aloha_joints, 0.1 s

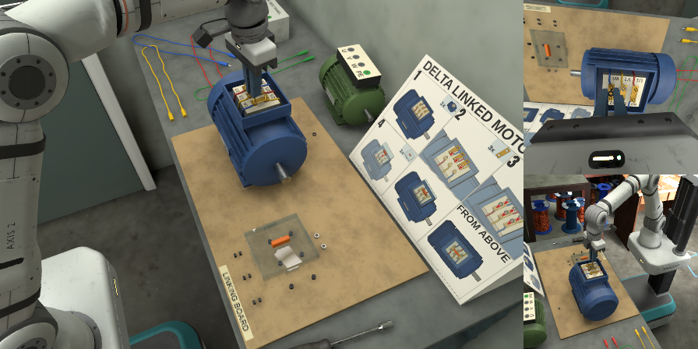R joints -28 26 77 0 76 -162, 574 271 262, 0 1 -100, -17 99 1, 9. Torso joints 402. Base. Camera 374 -309 754, 21 59 -78, 92 -39 -5
[-0.483, 0.459, 1.344, 0.006, 1.334, -2.826, 0.08, 0.402, 0.000, 0.000, 0.000]

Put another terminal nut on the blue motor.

[-0.483, 0.464, 1.355, 0.005, 1.319, -2.826, 0.00, 0.402, 0.000, 0.000, 0.000]
